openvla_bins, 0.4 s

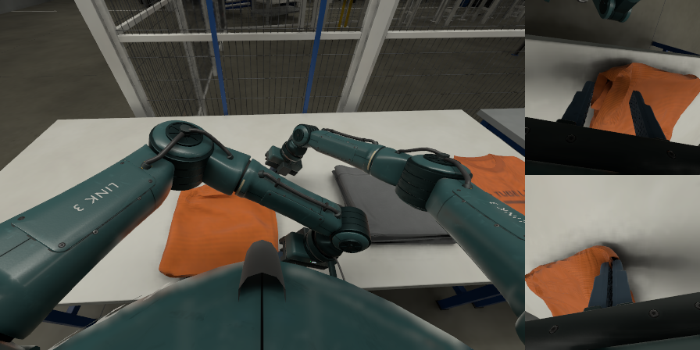R 19 12 703, -49 58 65, 87 33 37, 3. L 48 215 484, -48 59 65, -88 -32 -36, 47. Base. Head 0 48. Camera 1360, 0 -67 -74

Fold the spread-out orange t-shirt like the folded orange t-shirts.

128 128 128 128 128 128 0 127 128 129 128 128 128 110 128 128 128 128 128
